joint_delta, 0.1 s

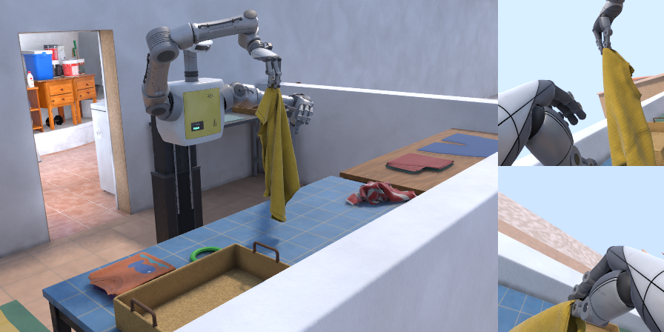R joints 125 54 -85 90 -103 86 -104, 650 -86 594, 25 -7 -97, 93 -24 26, 0, tips 17 41 135, 26 54 136, 9 55 137, -11 51 132. L joints 29 75 -39 131 10 -8 85, 563 152 391, 32 -71 -62, -63 33 -70, 59, tips 12 -13 134, 25 -88 135, 7 -89 135, -11 -89 132. Torso joints 782. Base. Camera 1850 -1432 810, -68 68 -28, 71 70 -3

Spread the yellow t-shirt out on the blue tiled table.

R504485493486497519520500t506540479i493477488m496485492 L479453522520497425530501t500500500i500500500m500500500r500500500 B500500500
